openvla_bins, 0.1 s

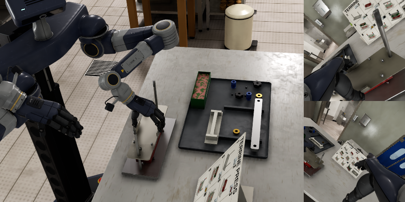R -258 84 1129, 29 75 60, 95 -14 -28, 96, tips 15 -12 123, 21 106 124, 4 106 125, -13 107 122, -28 104 102. L -15 101 1521, 16 77 62, -95 -4 31, 83, tips 15 2 124, 21 -97 126, 4 -97 125, -13 -97 122, -28 -91 108. Base. Camera 1151, -10 -76 -64

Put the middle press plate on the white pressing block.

128 128 128 128 128 128 255 128 128 128 128 128 128 128 128 128 128 128 128 128 128 128 128 128 128 128 128 128 229 128 129 128 128 127 128 128 127 128 128 127 128 128 127 127 128 128 128
